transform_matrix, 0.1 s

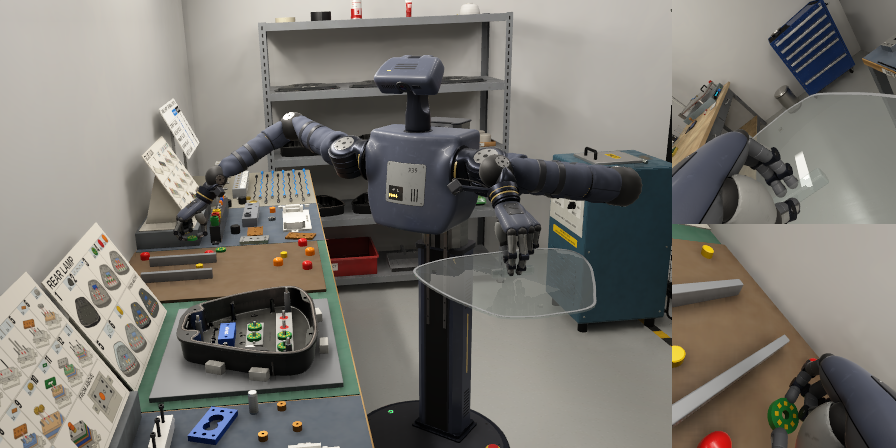R 304 -704 65, 0 0 -100, 88 -47 0, 15, tips 17 25 107, 17 67 108, 6 44 68, -10 40 60, -21 40 54. L 429 446 234, 13 14 -98, -68 -71 -19, 7, tips 15 -35 124, 23 -57 125, 6 -57 125, -10 -43 56, -22 -42 51. Base. Camera 1667 956 734, -76 -59 -29, -60 80 -4
right matrix: 0.471 0.882 0.002 0.304 0.882 -0.471 0.000 -0.704 0.001 0.002 -1.000 0.065; gripper: 0.015; thumb: 0.017 0.025 0.107; index: 0.017 0.067 0.108; middle: 0.006 0.044 0.068; ring: -0.010 0.040 0.060; little: -0.021 0.040 0.054
left matrix: 0.719 -0.683 0.128 0.429 -0.695 -0.706 0.136 0.446 -0.002 -0.187 -0.982 0.234; gripper: 0.007; thumb: 0.015 -0.035 0.124; index: 0.023 -0.057 0.125; middle: 0.006 -0.057 0.125; ring: -0.010 -0.043 0.056; little: -0.022 -0.042 0.051
base: 0.000 0.000 0.000

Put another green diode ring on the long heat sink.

right matrix: 0.462 0.887 0.001 0.321 0.887 -0.462 0.001 -0.663 0.001 0.001 -1.000 0.086; gripper: 0.000; thumb: 0.017 0.031 0.104; index: 0.018 0.059 0.104; middle: 0.006 0.044 0.065; ring: -0.010 0.041 0.058; little: -0.021 0.040 0.052
left matrix: 0.719 -0.683 0.129 0.429 -0.695 -0.706 0.137 0.446 -0.002 -0.188 -0.982 0.235; gripper: 0.000; thumb: 0.017 -0.054 0.117; index: 0.022 -0.048 0.121; middle: 0.005 -0.047 0.120; ring: -0.010 -0.043 0.055; little: -0.021 -0.041 0.052
